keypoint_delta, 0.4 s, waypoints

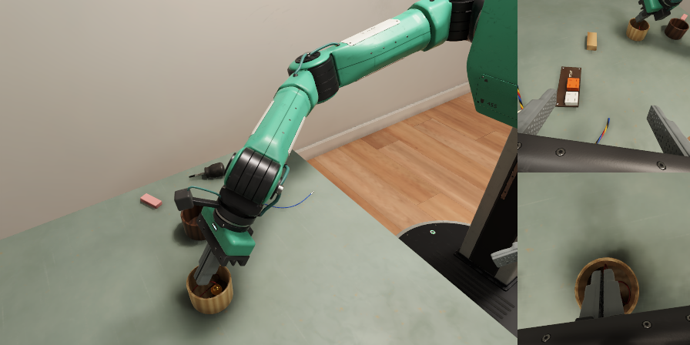R -126 549 403, -47 85 -26, -47 1 88, 2. L 294 415 258, -80 59 7, 9 1 100, 110. Camera 618, -3 63 78, 100 5 0

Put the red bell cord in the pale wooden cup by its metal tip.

R500511500498500503502500495 L500500500500500500500500500
